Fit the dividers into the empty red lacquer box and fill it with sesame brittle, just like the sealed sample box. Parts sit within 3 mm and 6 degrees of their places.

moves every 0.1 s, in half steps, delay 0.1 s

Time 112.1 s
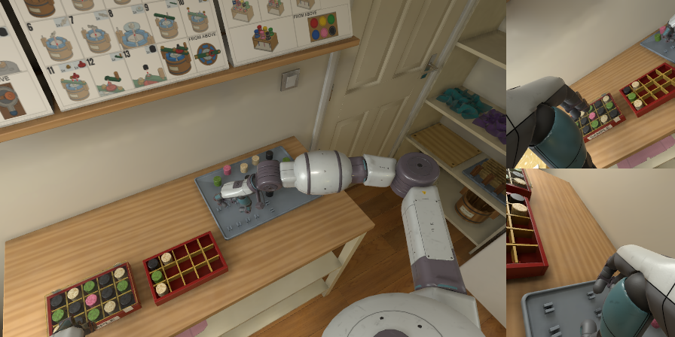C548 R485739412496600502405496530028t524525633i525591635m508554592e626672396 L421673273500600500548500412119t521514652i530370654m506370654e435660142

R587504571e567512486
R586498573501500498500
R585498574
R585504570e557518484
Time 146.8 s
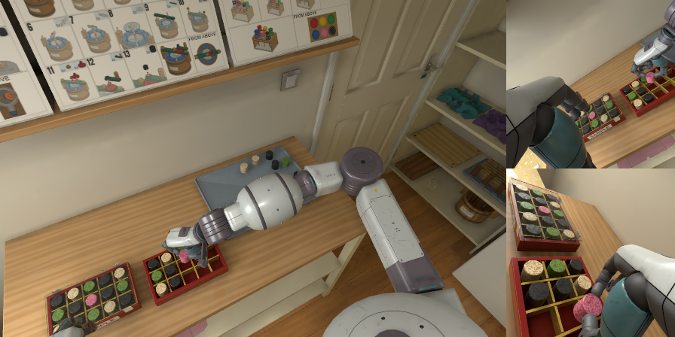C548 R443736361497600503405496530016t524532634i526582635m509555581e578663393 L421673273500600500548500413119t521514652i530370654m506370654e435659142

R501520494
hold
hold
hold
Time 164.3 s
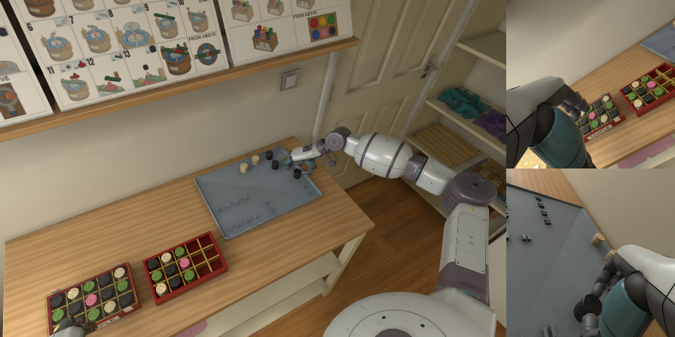C548 R551743462497600502404496529015t525533633i526582635m509554583e664680384 L421673273500600500548500413119t521514652i530370654m506370654e435659142

R421474435e478474510
R408498425e470484513
R408502425e465484515
R409500423e460484517
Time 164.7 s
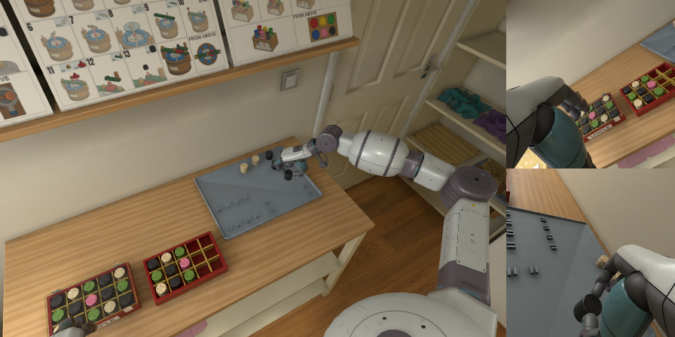C548 R537735451497600502405497530016t525533633i526582635m509555581e660674385 L421673273500600500548500413119t521514652i530370654m506370654e435658142

R410498421e455482518
R410498421e451478518
R410500421e446478518
R409500423e439482519
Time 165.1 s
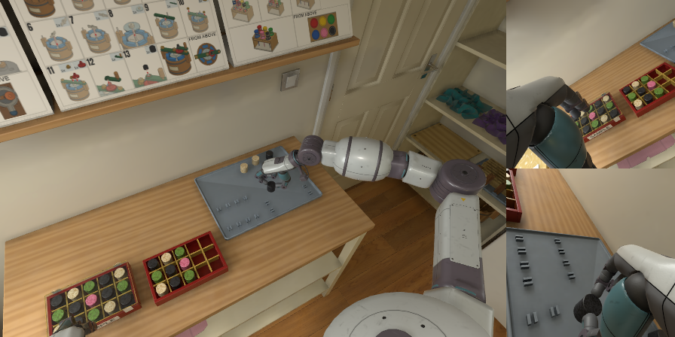C548 R519735435497600502405497530016t525533633i526582635m509555581e651670389 L421673273500600500548500413119t521514652i530370654m506370654e435658142

R409502423e437484518
R409500423e431484518
R409500423e427484516
R409500423e419484515
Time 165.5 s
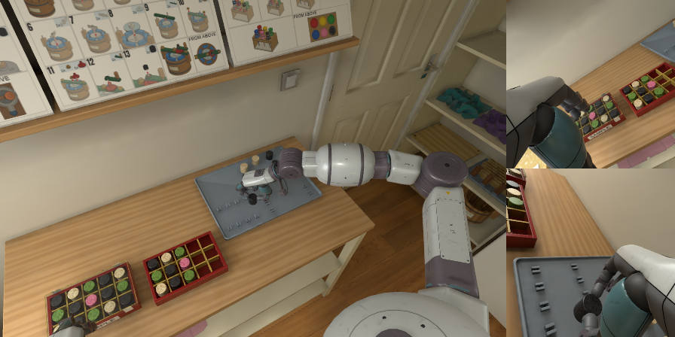C548 R500735419497600502405497530016t525533633i526582635m509555581e638666393 L421673273500600500548500413119t521514652i530370654m506370654e435658142

R409500423e418482512
R409500423e413484510
R409500423e410484506
R409502423e409488504
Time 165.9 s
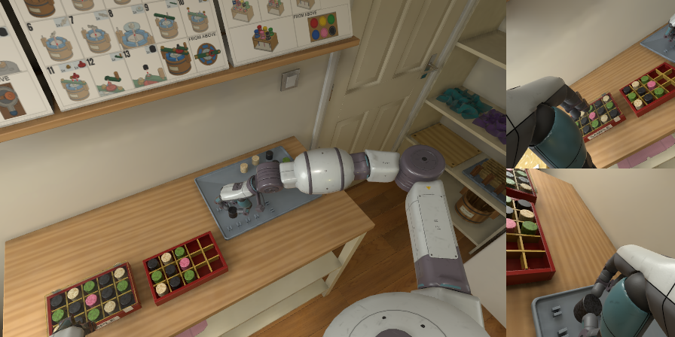C548 R481735404497600502405496530016t525533633i526582635m509555581e620662395 L421673273500600500548500413119t521514652i530370654m506370654e435658142

R411500424e404488500
R411500424e403494497
R413502425e405496493
R419504432499500502500e408500490
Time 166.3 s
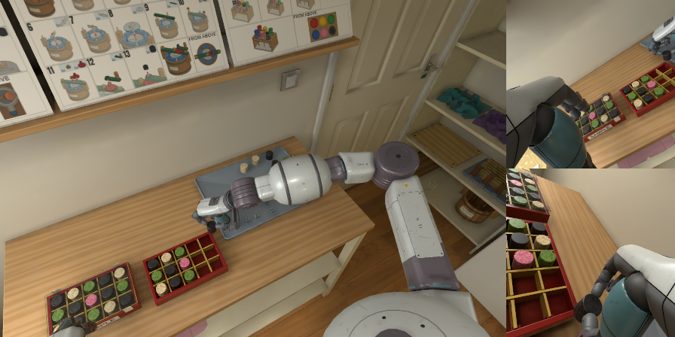C548 R462735389497600502405496530016t525533633i526582635m509555581e601660396 L421673273500600500548500413119t521514652i530370654m506370654e435658142

R432506442e426498490
R457512464e449506493
R481520483
R495514496
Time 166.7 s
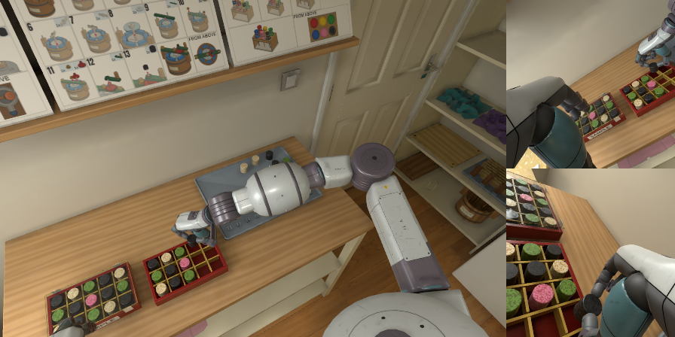C548 R448737377497600502405496530016t525533633i526582635m509555581e585660394 L421673273500600500548500413119t521514652i530370654m506370654e435658142

hold
hold
hold
R502508501
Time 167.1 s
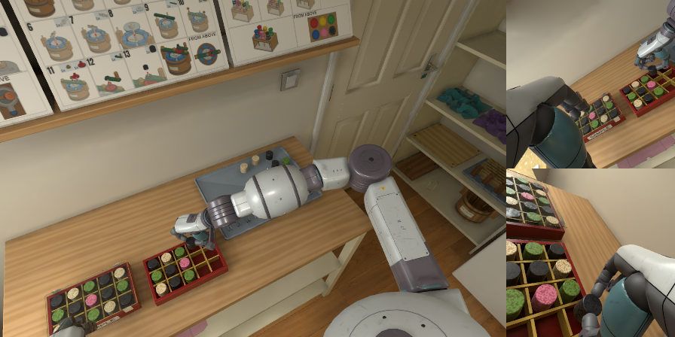C548 R447739377496600502405496530016t525533633i526582635m509555581e584661394 L421673273500600500548500413119t521514652i530370654m506370654e435658142

R504518502
R505532502
R502536501
R500532500e493516501
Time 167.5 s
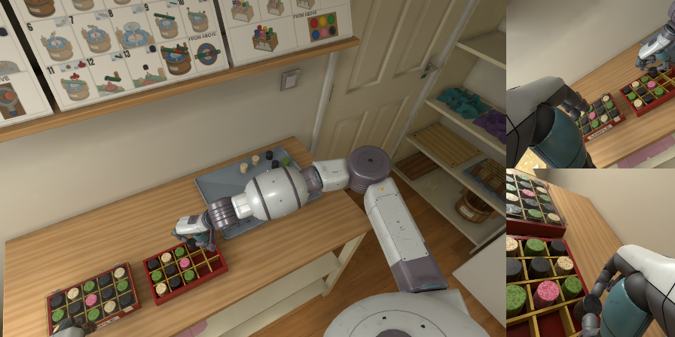C548 R448742377496600502405496530016t525533633i526582635m509555581e584664394 L421673273500600500548500413119t521514652i530370654m506370654e435658142

R500522500e496506500
R500512500
hold
hold
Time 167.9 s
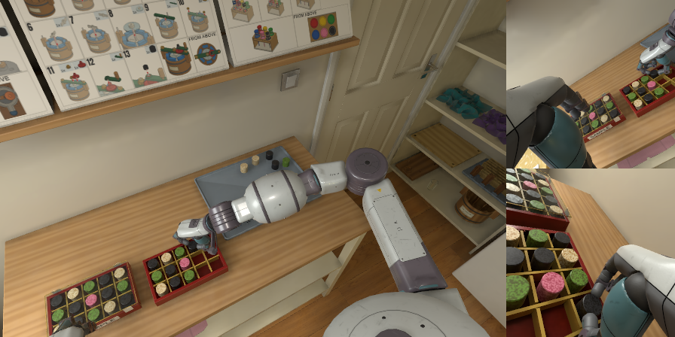C548 R448747377496600502405496530015t525533633i526582635m509555581e584666395 L421673273500600500548500413119t521514652i530370654m506370654e435658142

hold
hold
Rt500501500i500498500
Rt500499500i500501500
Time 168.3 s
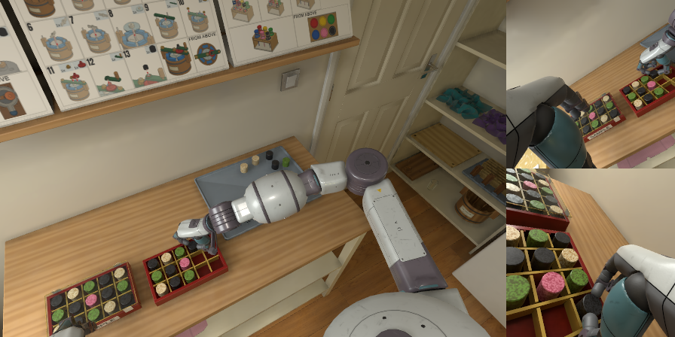C548 R448747377496600502405496530015t525533633i526582635m509555581e584666395 L421673273500600500548500413119t521514652i530370654m506370654e435658142

hold
Rt500498500
R500500500i500501499
R500494500t500497500i500502499
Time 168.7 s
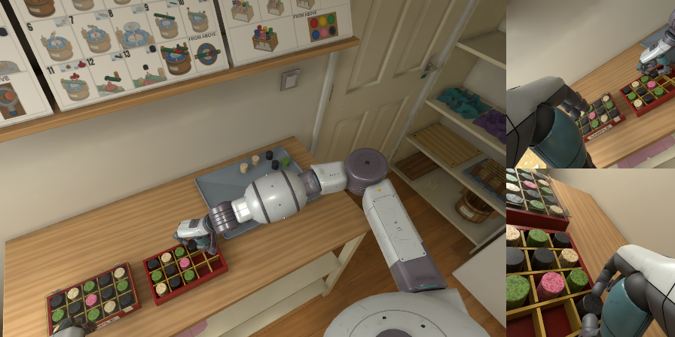C548 R448747377496600502405496530017t524532633i525584636m509555581e584666395 L421673273500600500548500413119t521514652i530370654m506370654e435658142

R500486500t500493501i499507500m500500503
R502476501500502500500t500492500i499508500m500499507
R506470507t500496500i499506500m500499509
R521464527500502500500t500499500i500502500m500500507
